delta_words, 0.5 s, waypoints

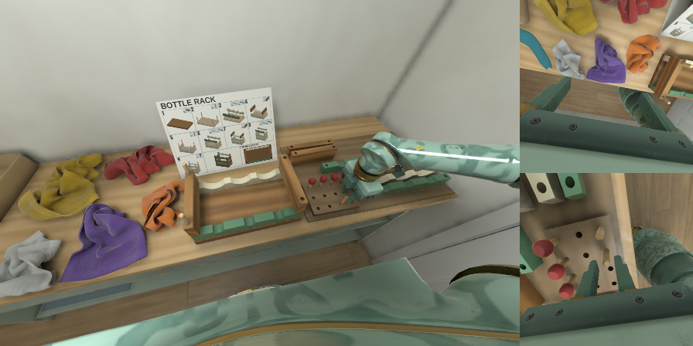R 295 507 291, 1 100 0, 20 -1 -98, 26. L -527 176 228, 0 100 0, 98 0 20, 110. Base. Camera 596, 0 80 61, 100 0 0

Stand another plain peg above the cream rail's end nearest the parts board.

R left 1 down 21 tipaway 0 B500500500
